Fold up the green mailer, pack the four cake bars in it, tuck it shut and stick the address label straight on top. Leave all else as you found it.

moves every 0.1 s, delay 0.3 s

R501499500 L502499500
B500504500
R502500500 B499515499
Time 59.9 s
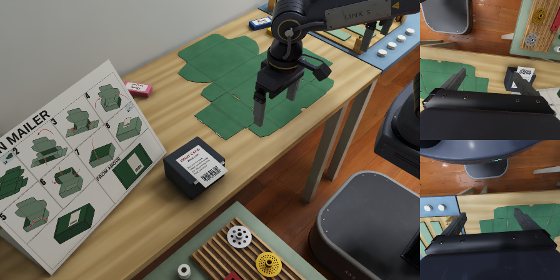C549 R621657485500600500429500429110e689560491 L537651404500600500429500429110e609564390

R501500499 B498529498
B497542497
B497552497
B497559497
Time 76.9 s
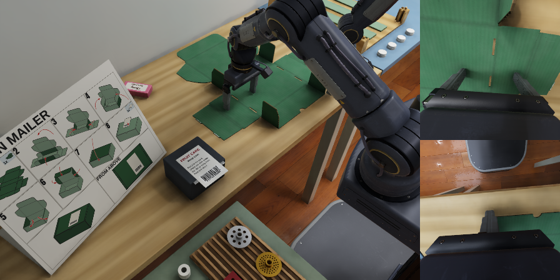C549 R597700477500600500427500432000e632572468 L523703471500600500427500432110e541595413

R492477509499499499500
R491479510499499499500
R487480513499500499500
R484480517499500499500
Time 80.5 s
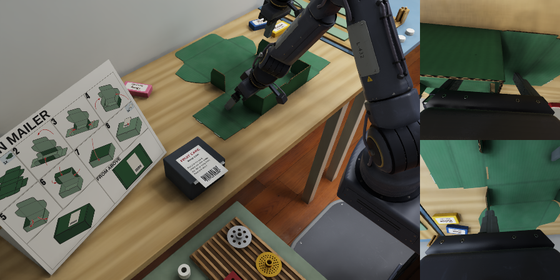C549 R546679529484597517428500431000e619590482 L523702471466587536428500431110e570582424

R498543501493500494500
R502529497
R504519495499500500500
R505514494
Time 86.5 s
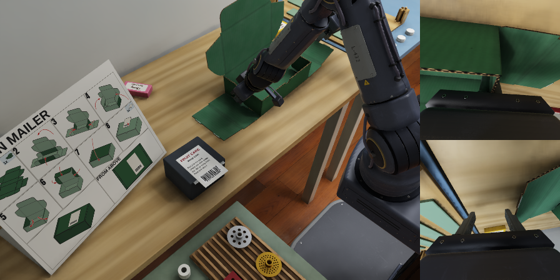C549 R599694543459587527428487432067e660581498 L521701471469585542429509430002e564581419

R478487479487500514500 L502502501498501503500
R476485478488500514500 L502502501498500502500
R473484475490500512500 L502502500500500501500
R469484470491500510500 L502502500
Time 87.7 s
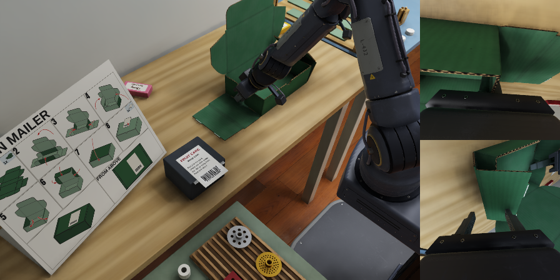C549 R570681516433574501439445442068e669586504 L521701471464585537429500430002e573582425

R488508488508500491500
R494506493509500491500
R498506497509500491500
R498507497509500490500
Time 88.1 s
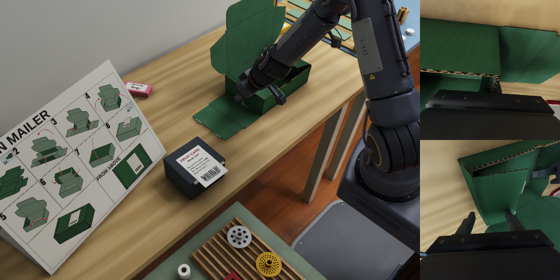C549 R562684508441580509434458438068e650579493 L521701471464585537429500430002e573582425

R498511498509500489500
R499514498510500488500
R502516501510500489500
R504516503509500491500
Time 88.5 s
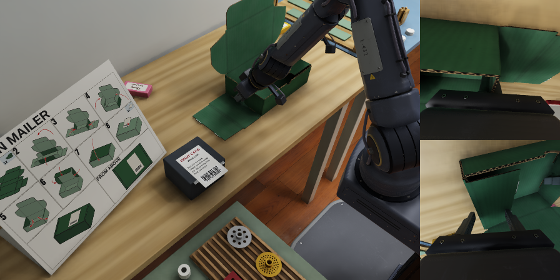C549 R561687507451585519429475434068e635575478 L521701471464585537429500430002e573582425

R508516506508500492500
R509515507506500494500
R510513509503500497500
R510511508
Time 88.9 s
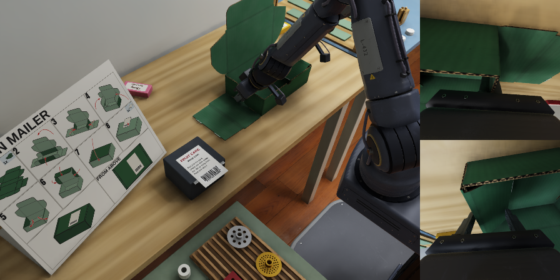C549 R561693508464588531427494432068e621578463 L522701471464585537428500430002e573582425

R507506505
hold
hold
hold
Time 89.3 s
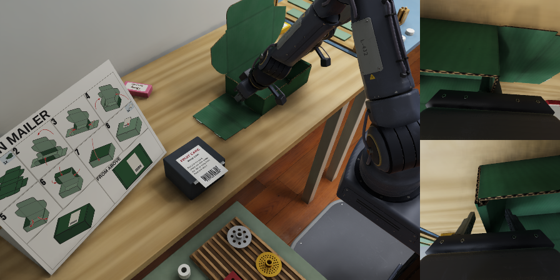C549 R565698511467588534427499432068e616581461 L522701471464585538428500430002e573582425

R501501500500500499460
R501501500500500499460
R501501500500500500460
R500501500501500500460
R501500500501500500460
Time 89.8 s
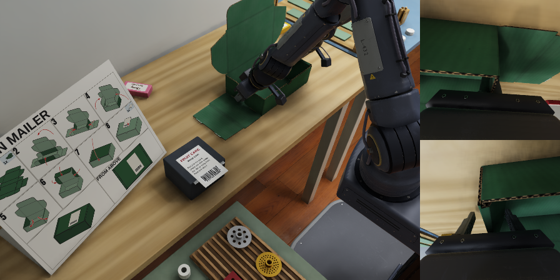C549 R565699511468588534427500431068e616582462 L522701471464585538428500430002e573582426

R503500501500501500464
R504500502500501499500
hold
L499502499500500500500
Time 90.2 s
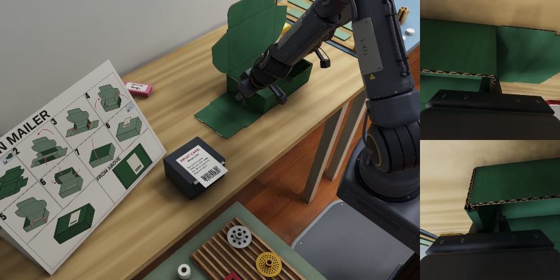C549 R564699510467588534428499431028e616582461 L522701472464585538428501431002e574582426

hold
hold
R500503499501500501508 L500502499
R500505499503500502500
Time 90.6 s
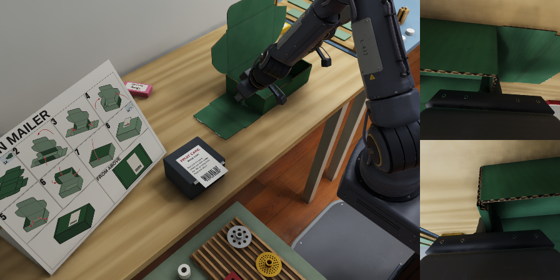C549 R565699511467588534427500431009e616582462 L522701471464586537428500431002e573582425

R500507499
R500511499502501503500
R500514499
R501513499500501500508
hold
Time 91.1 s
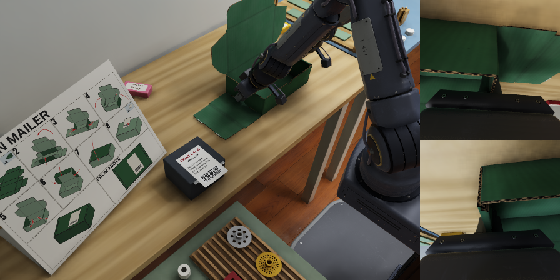C549 R565699511467588535428500431009e616582461 L522701471464586537428500431002e573582425

hold
hold
L500500500
hold
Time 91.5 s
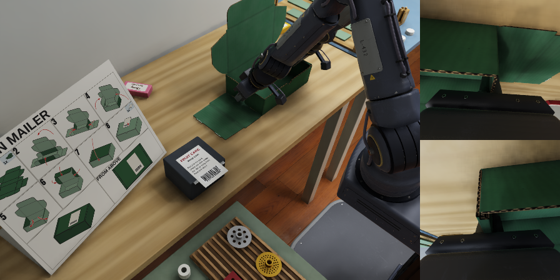C549 R565701511467588535427500431010e614583462 L522701471464586537428500431002e572582425

hold
R500510499502500502500
R500508499502500502490 L500500500500500500540
R500506499 L500500500500500500540
R500503499 L500500500500500500540
R500500499 L500500500500500500540
R500498499 L503494497500500500540
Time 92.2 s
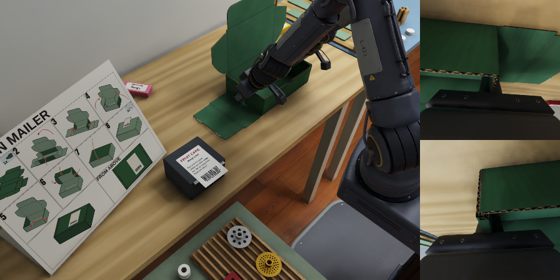C549 R565701511467588535427500431010e614583462 L522701471464586537428500430002e572582425

L508482490501500501534
L509470487500500500500
L503465491499500499500
L493464496498501498500
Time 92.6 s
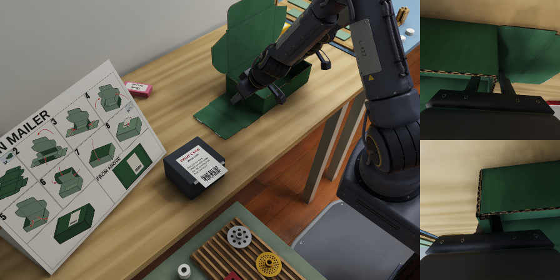C549 R565701511466587535427500431009e615583461 L522700471464586537428500430046e572582424

L487464500497501497500
R499499501 L480469497497501497500
R497499504499501502500 L469483489
R495499507 L460495481
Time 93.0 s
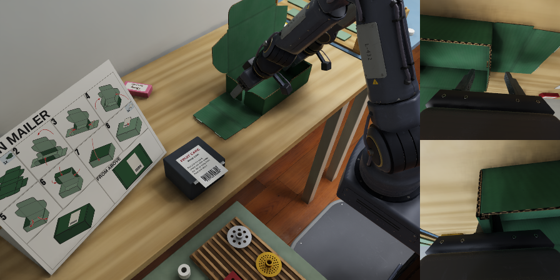C549 R565700511466587536427500431009e614583460 L523687468466587536428500431068e568572408

R493499508498500503500 L456499477
R494500507498500503500 L457500477
R494499508498500503500 L456500477
R494499508498500503500 L456500478
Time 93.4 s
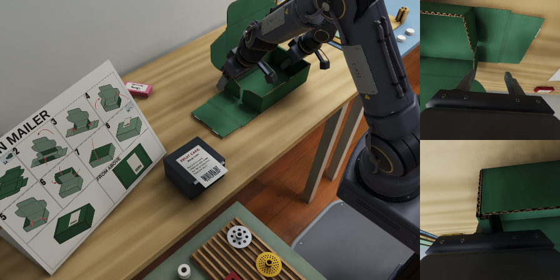C549 R564700513465587536427498432009e615583463 L510679463468589534427500432068e555573393

R494499508498500503500 L457500478
R495499508498500503500 L459505478
R494499507498500503500 L465517482
R494499507497500503500 L476531487
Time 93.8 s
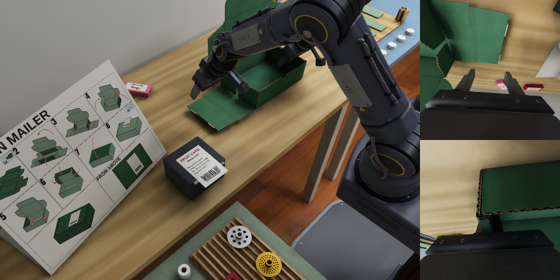C549 R561700516462587533427494432009e617584469 L491679454468588534427500432068e546577384

R494500508497500503500 L489542494
R496499507498500503500 L500539501501500500500
R498499504 L508523506503500498500
R500499501501500501500 L511504508505500496500
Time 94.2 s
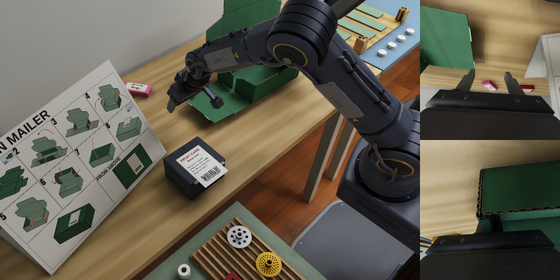C549 R558700519459586530427489432009e619585475 L476686446469589534427501432068e536586380

R501499499502500499500 L511493508506500494500
R500499498503500497500 L511489509507500492500
R498499497503500497500 L512487510507500492500
R498499497503500498500 L514487511508500491500
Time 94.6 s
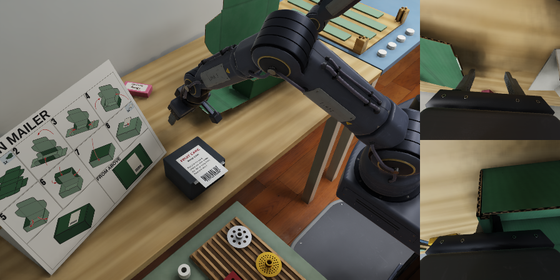C549 R557700521458586529427487432009e620586478 L477697447471588538427505432067e532591381

R499499497502500499500 L519487516510501489500
R499500497502500498500 L522487519512501487500
R498500498503500498500 L524486521513500486500
R499499499503500498500 L525485522513500487500
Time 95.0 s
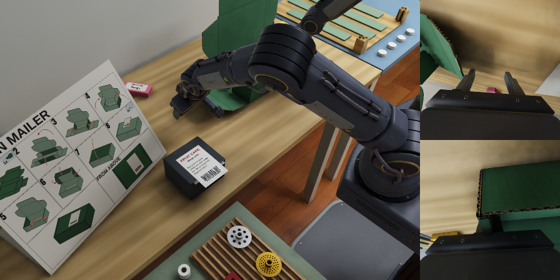C549 R557700521463587533427495432009e615587472 L481692451481586547429521433067e530593373

R500499499 L529483526511500489500
L532484528508500492500
L533487529505500495500
L530491526
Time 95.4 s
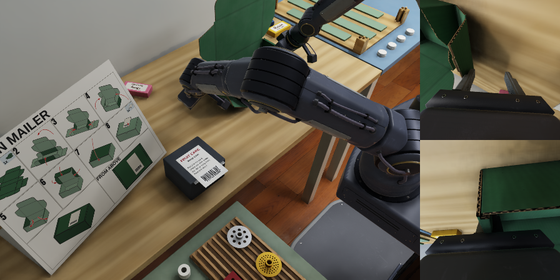C549 R556700521466587536427500432009e612588467 L491687459498578562435546439068e526598366

L526496523
L523499520498500502500
L523502520496500504500
L523504520495501506500
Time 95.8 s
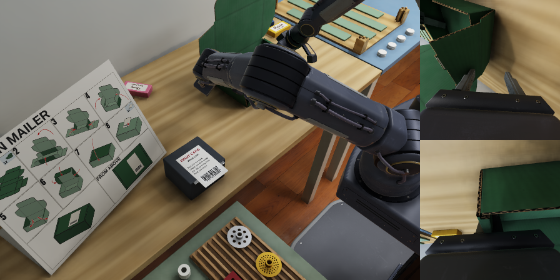C549 R556700521466587536427500432009e612588467 L503681471504573568439556443068e527597369

L524506520493501507500
L521507516492500508500
L513507510492500509500
L506507504492500509500
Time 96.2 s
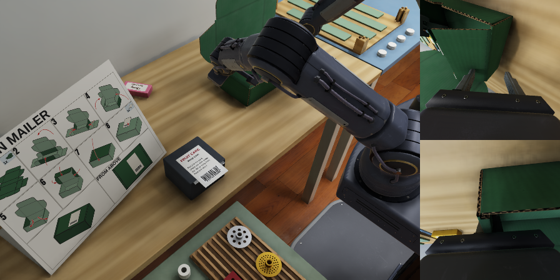C549 R556700521466587536426500432009e612587467 L512682480500576565437550441067e531592381

L503507502491500509500
L503508501491500510500
L502511501490500511500
L501515499489500512500
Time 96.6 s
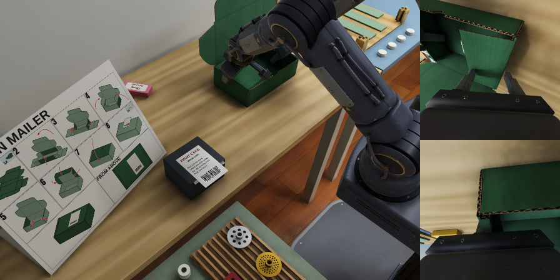C549 R556700521467587536427500432009e612588467 L518685484491583556432536436068e541585396

L498516497490500511500
L495516495492500510500
L492515493493500508500
L492514491495500505500
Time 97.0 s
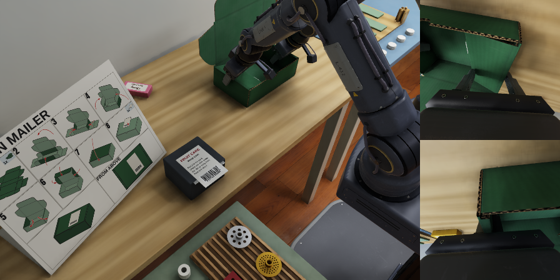C549 R556700521467587536427500432009e612588467 L518690485479587544428516433068e553582410

L491512490
L492509491499500501500
L496505495
hold
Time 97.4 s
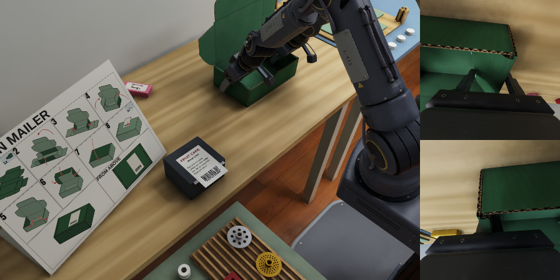C549 R556700521466587536427500432009e612588467 L515696483469588535427502432068e561584420

hold
hold
hold
hold
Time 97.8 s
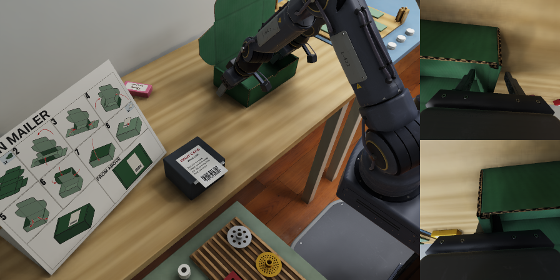C549 R556700521466587536427500432009e612587467 L513699480469588535427501432068e559585420

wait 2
L501500500500500501460
L501500500500500501460
L501501499500500500460
L500501499
L500500499500499500460
R502499501 L499499499500499501460
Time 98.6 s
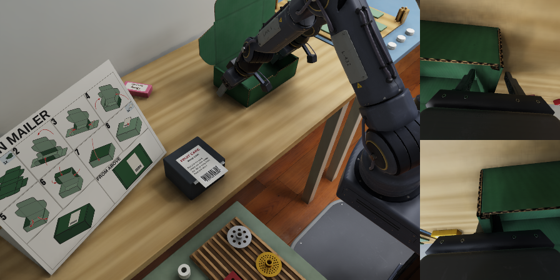C549 R556700521466587536427500432009e612588467 L513699481468588535427500432068e560585421

L498499497499500501467
L498500497
hold
hold
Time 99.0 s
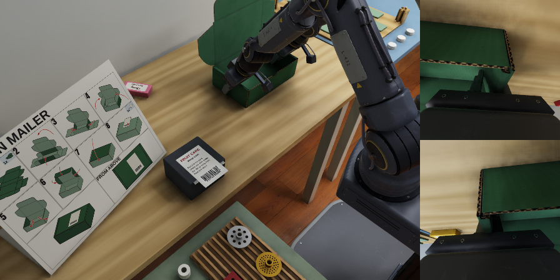C549 R556700520466587536427500432009e612588466 L514699481469588535427501432024e560585421

hold
L500502500501500501508
L500503500503500502500
L501506500
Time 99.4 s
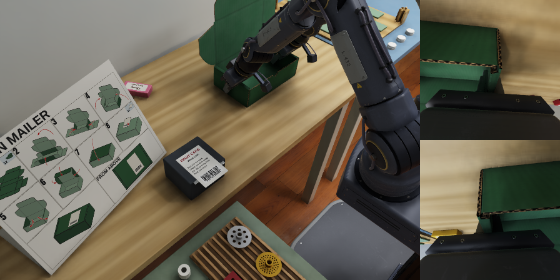C549 R556700521467587536427500432009e612588467 L513699480468588535427500432009e560585421

L501509500502500502500
L501511499
L502513498500499501508
L501513498
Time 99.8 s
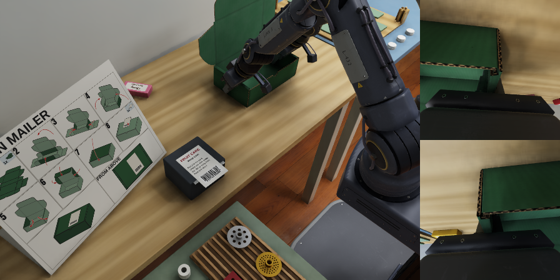C549 R556700521467587536426500432009e612588467 L513700481467587536427500432009e560586422

L501511498501500501500
R500499500502499502500
hold
hold
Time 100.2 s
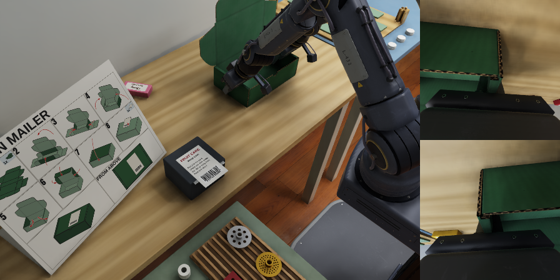C549 R557700521468588535426500432009e612588468 L513701481467587536427500432010e560586422

hold
R500498500502499502531 L501504499501500501531
R500497500 L501499499
R500497500 L501498499502500502500
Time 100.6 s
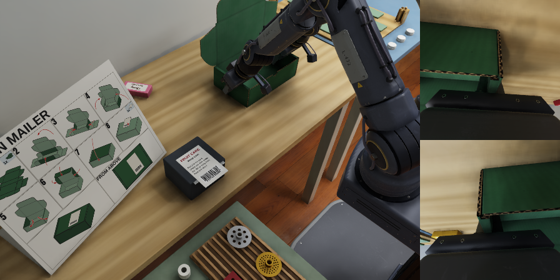C549 R557701521468588535426500432009e612588468 L513701481467587536427500432010e560586422

hold
hold
R502497498 L501497499
R507482492 L506485494
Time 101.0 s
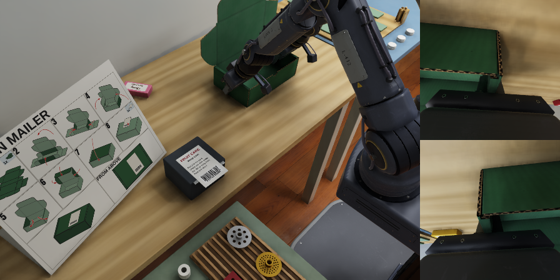C549 R556700521466587536427500432013e612587467 L513700480467587536427500432015e560586422

R514464485 L512471488
R520456481 L516463484
R524459483 L515464483e511475471
R533468490498500498500 L515468481499500499500
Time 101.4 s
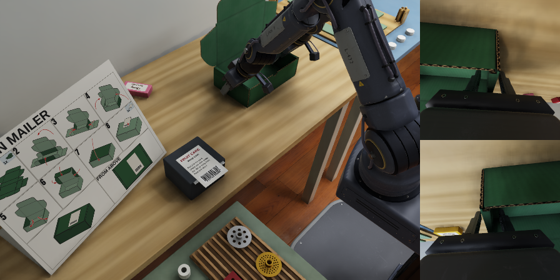C549 R558695519466587537427500432040e614585466 L514696479466587536427500432041e562584421

R543476496497500496500 L516471476498499498500
R549484501496500496500 L518477470496499497500
R551486502495500496500 L518482466495499496500
R551487503495500495500 L518485465495500495500
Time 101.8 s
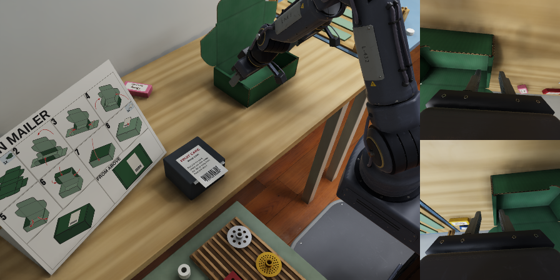C549 R570679513467588535427500432040e628572459 L521682471467587536427500432041e568573408

R551487503496499495500 L518485464495500495500
R551488502496499496500 L518485463495499495500
R549488502496500496500 L518486466495499496500
R530492501497500497500 L511491479497500497500
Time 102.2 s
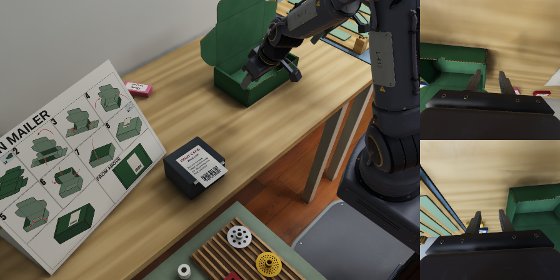C549 R591674514472592529427500431040e647564462 L529674457472591530427500431041e571565393

L504497492
hold
R500500500
B501501500
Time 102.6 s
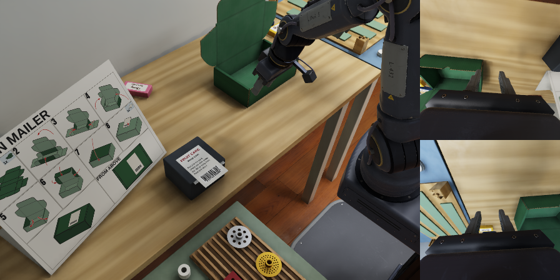C549 R607670515476594525428500431040e664561464 L534670446476594525428500431041e573562379

B508504499
B521511498
B535518497
B544523497
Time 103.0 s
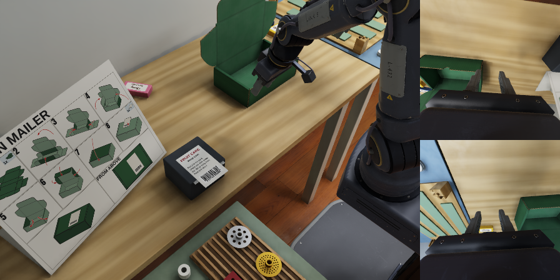C549 R607670516476594525428500431040e664561464 L534670446476594525428500431041e573562379

B546524496
B541522496
B532517497
B518509499
